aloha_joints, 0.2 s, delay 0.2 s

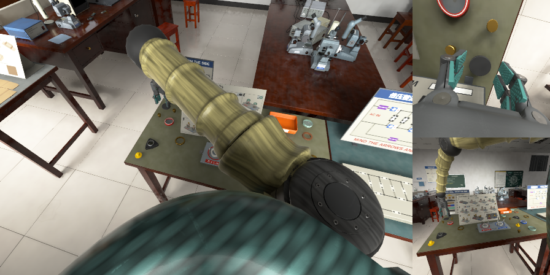R joints 97 -1 -23 54 31 -49 35, 945 -363 48, -1 -1 -100, 86 52 -1, 66. Torso joints 808. Base. Head -38 54. Camera 108 -46 833, 47 -36 -81, -62 -79 0
[1.695, -0.023, -0.408, 0.937, 0.545, -0.854, 0.614, 0.59, 0.808, 0.000, 0.000, 0.000, -0.663, 0.937]

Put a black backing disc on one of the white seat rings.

[1.682, -0.020, -0.406, 0.927, 0.545, -0.849, 0.616, 0.59, 0.807, 0.000, 0.000, 0.000, -0.663, 0.936]
